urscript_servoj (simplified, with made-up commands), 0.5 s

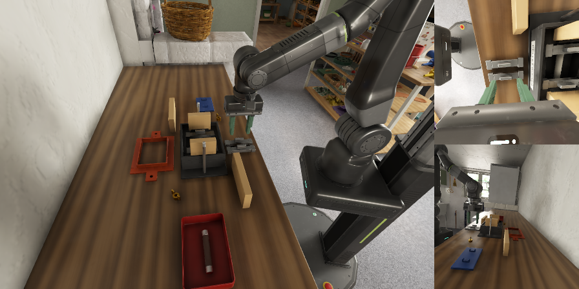R joints -16 19 101 0 60 87, 443 39 62, 0 0 -100, 95 31 0, 44. Torso joints 462. Base. Camera 435 614 502, 11 -74 -67, -98 -17 3
servoj([-0.2713, 0.3343, 1.7656, 0.0012, 1.0395, 1.5257])
rq_move(152)
set_torso([0.462])
set_base([0.000, 0.000, 0.0000])

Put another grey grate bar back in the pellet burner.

servoj([-0.2731, 0.3486, 1.7885, 0.0010, 1.0006, 1.5274])
set_base([0.000, 0.000, 0.0001])
